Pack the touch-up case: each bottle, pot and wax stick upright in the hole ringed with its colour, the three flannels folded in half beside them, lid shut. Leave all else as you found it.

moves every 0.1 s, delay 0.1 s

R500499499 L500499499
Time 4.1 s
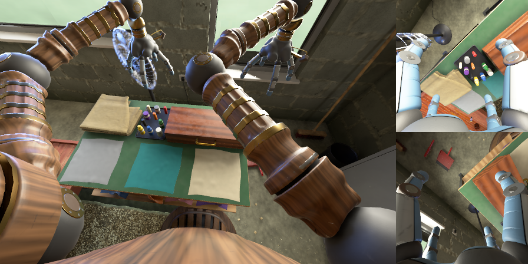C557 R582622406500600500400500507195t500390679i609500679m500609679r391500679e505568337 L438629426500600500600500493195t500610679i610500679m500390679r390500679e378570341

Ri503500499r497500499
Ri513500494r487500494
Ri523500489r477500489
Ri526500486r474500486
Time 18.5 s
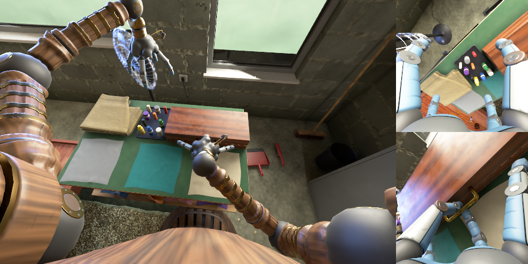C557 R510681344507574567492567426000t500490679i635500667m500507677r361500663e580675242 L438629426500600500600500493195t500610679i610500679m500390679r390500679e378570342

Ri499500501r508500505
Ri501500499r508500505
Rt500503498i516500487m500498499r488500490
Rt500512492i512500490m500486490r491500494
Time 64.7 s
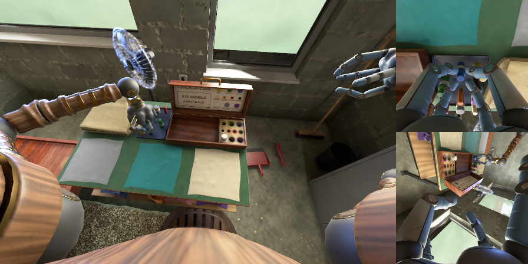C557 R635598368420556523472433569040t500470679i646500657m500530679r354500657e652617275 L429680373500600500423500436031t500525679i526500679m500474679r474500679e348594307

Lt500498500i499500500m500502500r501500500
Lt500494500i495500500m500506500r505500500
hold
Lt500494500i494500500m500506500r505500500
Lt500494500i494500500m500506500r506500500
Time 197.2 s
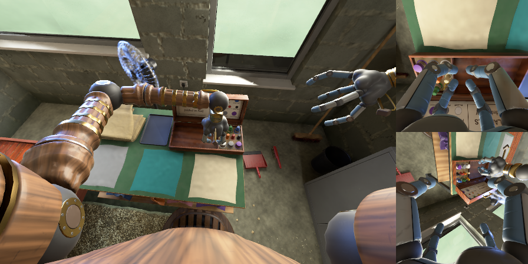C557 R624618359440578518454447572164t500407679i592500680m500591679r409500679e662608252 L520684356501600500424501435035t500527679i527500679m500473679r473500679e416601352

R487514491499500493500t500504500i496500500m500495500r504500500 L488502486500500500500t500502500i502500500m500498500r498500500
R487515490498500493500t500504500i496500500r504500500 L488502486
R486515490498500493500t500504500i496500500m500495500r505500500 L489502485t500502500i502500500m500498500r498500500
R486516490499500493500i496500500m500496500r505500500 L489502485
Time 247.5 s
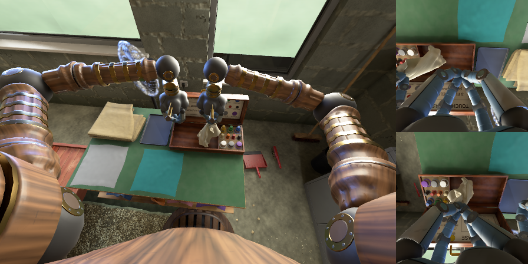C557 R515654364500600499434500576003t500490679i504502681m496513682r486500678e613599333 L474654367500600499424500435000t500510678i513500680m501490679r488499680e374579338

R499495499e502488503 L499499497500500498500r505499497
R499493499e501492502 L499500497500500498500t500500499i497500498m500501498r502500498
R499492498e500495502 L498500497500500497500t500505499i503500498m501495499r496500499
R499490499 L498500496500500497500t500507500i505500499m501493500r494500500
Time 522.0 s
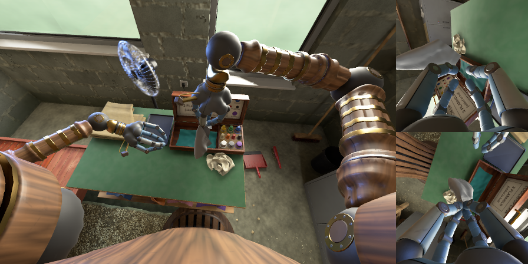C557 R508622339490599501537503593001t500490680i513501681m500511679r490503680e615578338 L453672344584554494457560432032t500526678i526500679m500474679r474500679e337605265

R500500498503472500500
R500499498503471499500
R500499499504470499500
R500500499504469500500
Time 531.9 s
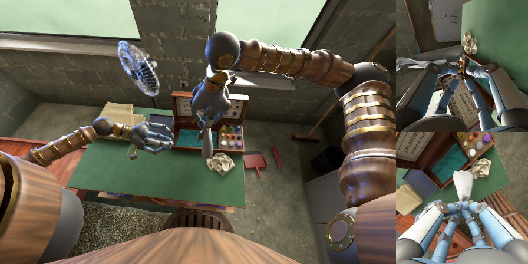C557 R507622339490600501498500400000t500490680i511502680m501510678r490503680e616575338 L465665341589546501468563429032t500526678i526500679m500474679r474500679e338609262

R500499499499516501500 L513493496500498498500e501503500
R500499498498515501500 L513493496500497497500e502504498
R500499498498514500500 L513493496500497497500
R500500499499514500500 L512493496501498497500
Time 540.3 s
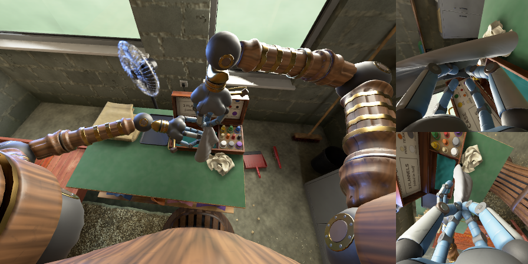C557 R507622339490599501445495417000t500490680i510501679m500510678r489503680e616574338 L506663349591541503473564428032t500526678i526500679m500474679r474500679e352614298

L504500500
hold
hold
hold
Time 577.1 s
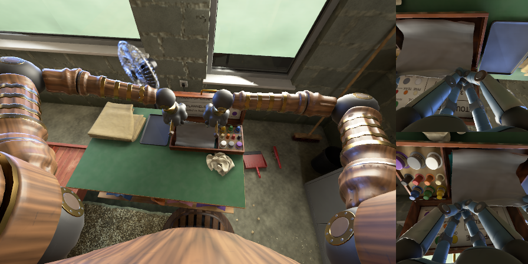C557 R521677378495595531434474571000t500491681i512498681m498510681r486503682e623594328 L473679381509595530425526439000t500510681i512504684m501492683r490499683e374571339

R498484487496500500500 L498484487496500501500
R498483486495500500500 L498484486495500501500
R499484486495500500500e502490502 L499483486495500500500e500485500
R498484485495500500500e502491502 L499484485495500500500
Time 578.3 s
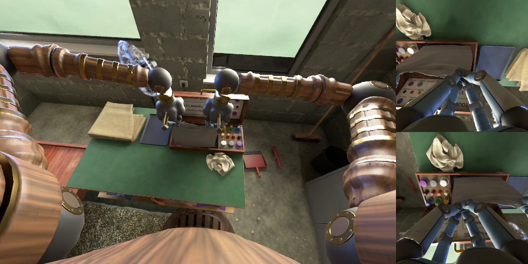C557 R519655360494599510435488575000t500491681i512498681m498510681r486503682e625584330 L472657364507599509425511435000t500510680i511504684m501492683r490498683e370554336

R498493489497500500500 L499494489496500500500
R498498489497500500500e501498500 L498499489
R498501489 L498501489498500500500
R499502490499500500500 L498502490
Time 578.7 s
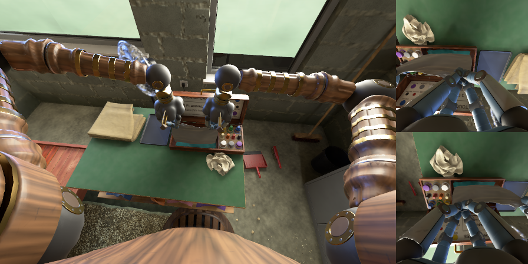C557 R519652355494600505435492575000t500491681i512498681m498510681r486503682e625583330 L472654359507600505425508435000t500510680i511504684m501491683r490498683e370552336

L499501494499500500500
R499500498
L499500499
R499500499
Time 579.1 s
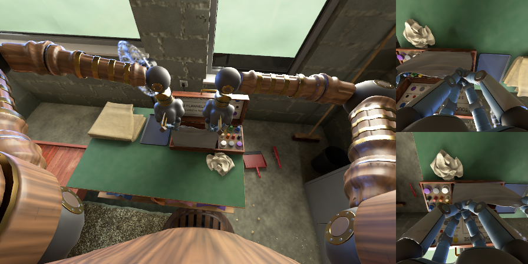C557 R519653353494600505435492575000t500491681i512498681m498510681r486503682e625584330 L472654357507600503425507435000t500510680i511504684m501491683r490498683e370553335

R499501498 L499502499
R499503498 L499503499
R499505499 L499505498
R499505500 L499505498
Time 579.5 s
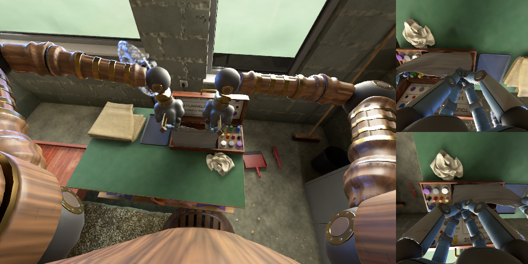C557 R519653353494600504435492575000t500491681i512498681m498510681r486503682e625584330 L472655357507600503425507435000t500510680i511504684m501491683r490498683e370553336

R499504499 L499505499
R500504499 L499504500
R500504503 L500503504
R500503508501500500500 L500503508501500500500
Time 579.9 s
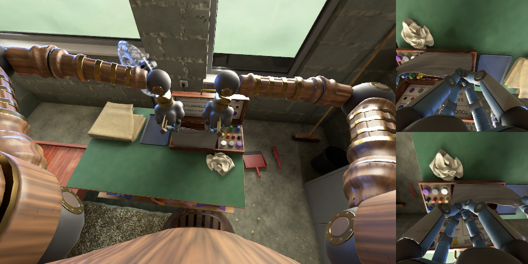C557 R519656353494600504435492575000t500491681i512498681m498510681r486503682e625585329 L472658356507600503425507435000t500510680i511504684m501491683r490498683e370555336

R500504510502500500500 L500504510502500500500
R500504510502500500500 L500505510502500500500
R500505511502500500500 L500505510502500500500e503502503
R499506511502500500500 L500506511503500500500e503503503
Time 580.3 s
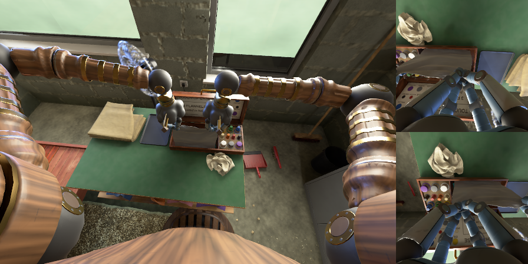C557 R519658357494600506435491575000t500491681i512498681m498510681r486503682e625586329 L472660361507600505425508435000t500510680i511504684m501491683r490498683e371557337

R499507510503500500500 L500507511503500500500e503505503
R500507510 L500507510502500500500e502504503
R500507510502500500500 L500508509502500500500e502504503
R500508509503500499500 L499509509502500500500
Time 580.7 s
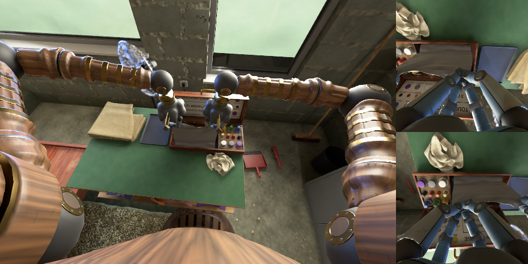C557 R519661363494599509434489575000t500491681i512498681m498510681r486503682e624587329 L472663366507599508424510435000t500510680i511504684m501491683r490498683e372558338

R500508507 L499508507502500500500
R500506506502500500500 L500506506502500499500
R499504503 L500504503
R499501500 L499501500501500500500
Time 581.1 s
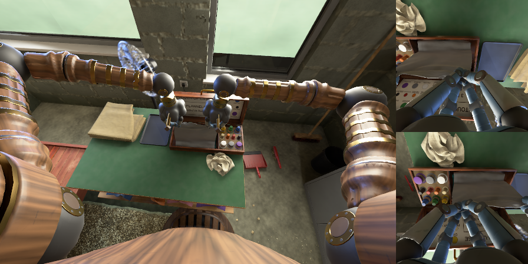C557 R520665367494599512434487574000t500491681i512498681m498510681r486503682e623589329 L473667370507599511425512436000t500510680i511504684m501492683r490498683e373561339

hold
hold
hold
hold
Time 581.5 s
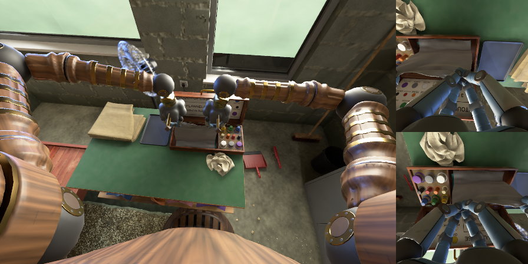C557 R520665367494599513434487574000t500491681i512498681m498510681r486503682e623589329 L473667371507599512424513436000t500510680i511504684m501492683r490498683e373561339

hold
hold
hold
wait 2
R499500501499500500500 L499500501499500500500
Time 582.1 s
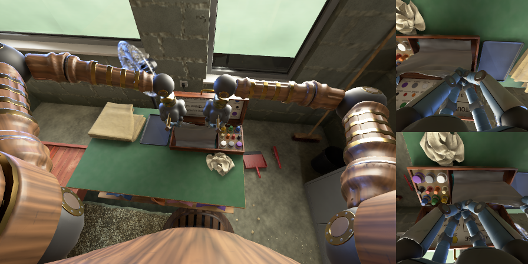C557 R520665367494599513434487574000t500491681i512498681m498510681r486503682e623589329 L473667371507599512425513436000t500510680i511504684m501492683r490498683e373561339

R499500504498500500500 L499500504497500500500
R499500505497500500500 L500500506497500500500
R500500506496500500500e496497504 L500500507496500500500
R500500507496500501500 L500500507496500500500
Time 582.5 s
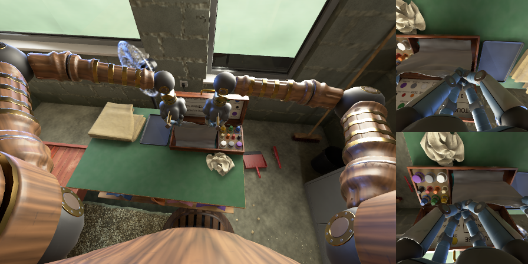C557 R520665369494599509434489575000t500491681i512498681m498510681r486503682e623589330 L473667373507599508425510435000t500510680i511504684m501491683r490498683e374561339

R500500508496500501500 L499500507496500500500
R500500507496500500500 L499500507496500500500
R499500506496500500500 L500499506496500500500
R499500506497500500500 L499499505497500500500e508500505
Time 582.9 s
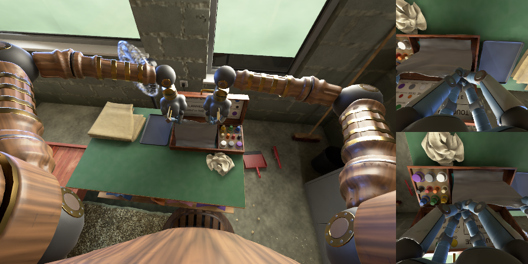C557 R520665372493600502434494575000t500491681i512498681m498510681r486503682e621588331 L473667376507600501425506435000t500510680i511504684m501491683r490498683e376562341

R500500504498500500500 L499500504497500501500
R500500502 L499500502
hold
R498499499500500500500
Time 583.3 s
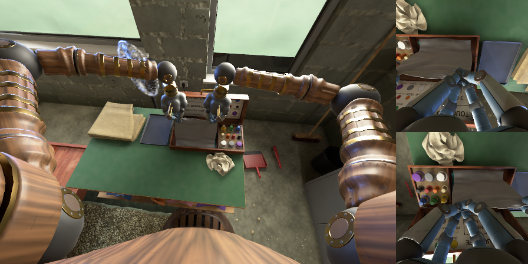C557 R520665374493600499434496575000t500491681i512498681m498510681r486503682e620589332 L473667377506600497424503435000t500510680i511504684m501491683r490498683e378562342

hold
hold
hold
R500500499
hold
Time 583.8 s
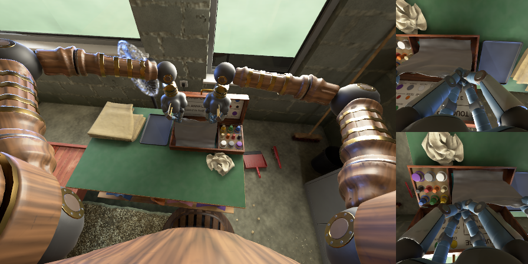C557 R520665374493600499434496575000t500491681i512498681m498510681r486503682e620589332 L473667378506600497424503435000t500510680i511504684m501491683r490498683e378562342

hold
hold
hold
hold
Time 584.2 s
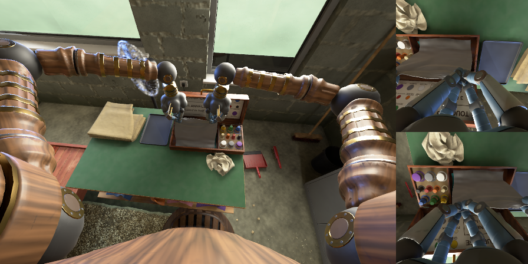C557 R520665374493600499434496575000t500491681i512498681m498510681r486503682e620589332 L473667378506600497424503435000t500510680i511504684m501491683r490498683e378562342

hold
hold
R499502500501500499500 L499502501502500499500
R499506502503500499500 L499505502504500499500
R499508503505500500500 L499508503505500500500
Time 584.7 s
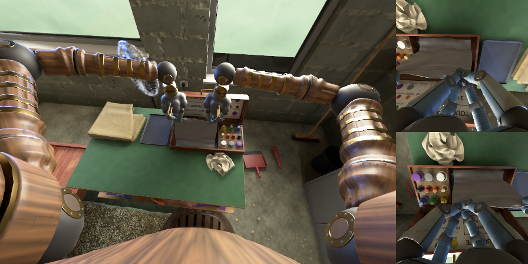C557 R520666374493600500434496575000t500491681i512498681m498510681r486503682e620589332 L473667378506600499424504435000t500510680i511504684m501491683r490498683e377562342

R499509503506500500500 L499509504505500500500
R499511504506500500500e500502499 L500511504506500499500
R499512505507500499500 L500512504507500499500
R500513505508500499500 L500512504507500499500
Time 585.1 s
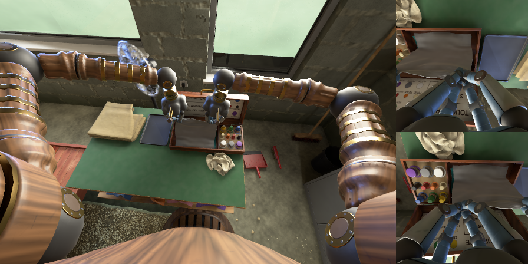C557 R520671377493599508434490575000t500491681i512498681m498510681r486503682e620590331 L473672381507600507425509435000t500510680i511504684m501491683r490498683e377564342

R500514504507500500500 L499513505507500500500
R500513505507500500500 L499513506508500500500
R500514506508500499500 L500514506508500499500e501510500
R499514506508500499500 L500514505508500499500e501510500
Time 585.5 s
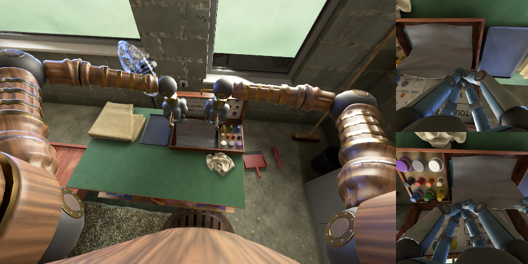C557 R521677380494598518434482573000t500491681i512498681m498510681r486503682e621594330 L473678384507598517425517437000t500510680i512504684m501492683r490498683e377568341

R499514505507500500500 L499513505507500499500
R500512504506500500500 L499513504506500499500
R500511504506501500500 L499512504506500500500
R499510504506500500500 L499511504506500500500
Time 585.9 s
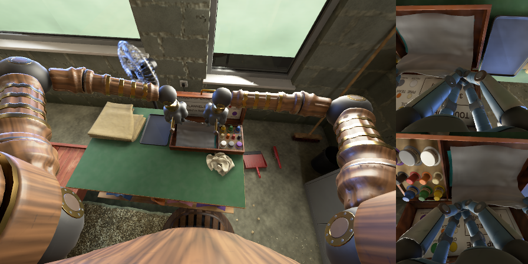C557 R521683383495596528434475571000t500491681i512498681m498510681r486503682e621597329 L474684387509596527425524439000t500510681i512504684m501492683r490499683e376573341

R499508503505500499500 L500508503505500499500
R500504501 L500504501
R499501499 L499501499501500500500
R499501496 L499501496
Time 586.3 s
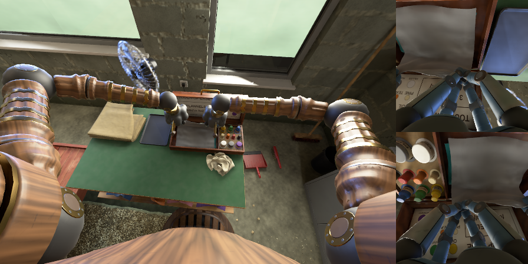C557 R521687385496594535434471570000t500491681i512498681m498510681r486503682e620600328 L474688389509594533425528440000t500510681i512505684m501492683r490499683e376578340

R499502494e500498501 L499502493
R499503492e501500500 L498503492
R499504491 L498504491
R499505489 L498505490e499503499
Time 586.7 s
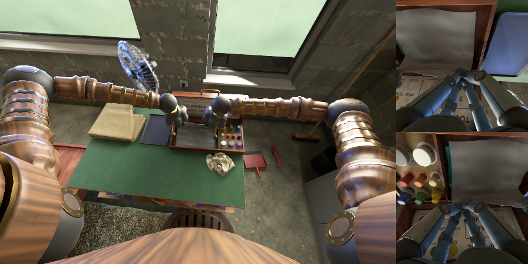C557 R521688383496594535434471570000t500491681i512498681m498510681r486503682e621600328 L474689387509594533425528440000t500510681i512505684m501492683r490499683e376579340

R498505489 L498506489e500504499
R498506489 L499506488e500505499
R498507488 L499506488
R499507487499500500500 L498507489
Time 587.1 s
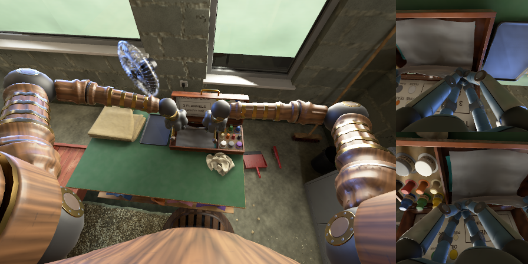C557 R521690379496594535434471570000t500491681i512498681m498510681r486503682e621602326 L473691382509594533425528440000t500510681i512505684m501492683r490499683e375580339

R499507487 L498508488
R498507488 L498508488499500500500
R498508488499500500500 L498508488
R499509488 L499508488499500500500
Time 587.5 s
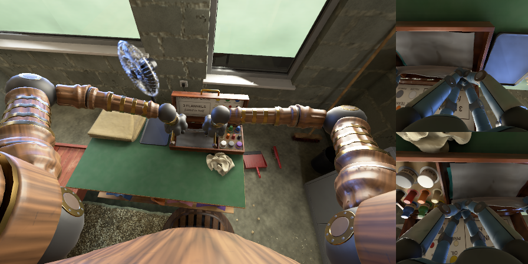C557 R520694374496594534434472570000t500491681i512498681m498510681r486503682e621605325 L473695377509594532425528440000t500510681i512505684m501492683r490499683e374584338

R499509488499500500500 L499508488499500501500
R498508489498500499500 L498508489498500501500
R498508490498500499500e496501502 L499508489498500501500
R498508490498500499500 L499507490498500501500
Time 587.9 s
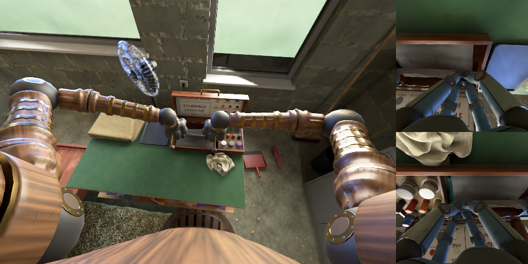C557 R520698369496595532434474570000t500491681i512498681m498510681r486503682e621608324 L472699373508595530425526439000t500510680i512505684m501492683r490499683e374587337

R499507490498501499500 L499507490498500501500e505502503
R499506491498501499500 L499507491498499501500e505502503
R499506492497500499500 L499506492498499501500
R499506494 L499505493498500501500
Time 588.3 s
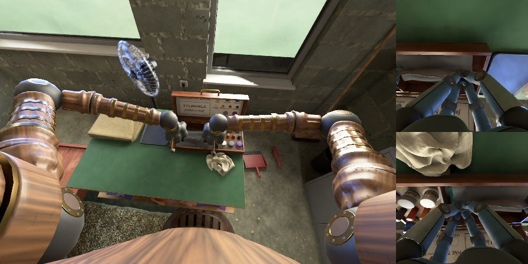C557 R520702365497596529434476572000t500491681i512498681m498510681r486503682e620610324 L472702369506596527425522438000t500510680i512504684m501492683r490499683e376588338

R498505495498500499500 L499504494
R499502496
hold
L499500499
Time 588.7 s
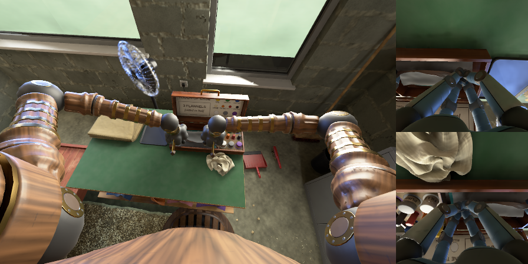C557 R519704363498597526434480572000t500491681i512498681m498510681r486503682e619611324 L472704366505597526424521438000t500510680i512504684m501492683r490499683e376589338

hold
hold
hold
R499500498499500500500 L499499498498500501500
R498500496496500500500 L500498496496500501500
